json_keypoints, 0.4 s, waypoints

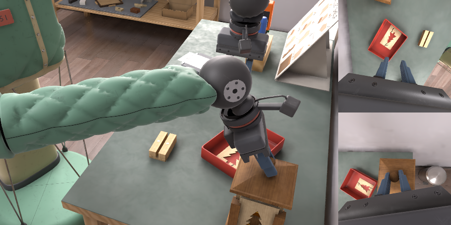R 976 55 1007, 41 29 -87, 58 -81 0, 23. L 772 246 1024, 0 0 -100, -94 -35 0, 32. Camera 1154 -430 1511, -53 58 -62, 74 67 0
{"right": {"points": [927.4, 20.6, 1111.0, 963.7, 72.6, 1006.9, 988.5, 37.8, 1006.9]}, "left": {"points": [772.8, 245.9, 1143.9, 747.7, 236.6, 1024.1, 796.8, 255.0, 1023.8]}}

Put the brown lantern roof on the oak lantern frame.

{"right": {"points": [927.2, 21.3, 1103.0, 970.1, 64.0, 998.9, 981.9, 47.5, 998.9]}, "left": {"points": [772.6, 245.8, 1144.1, 747.5, 236.5, 1024.2, 796.6, 254.8, 1023.9]}}
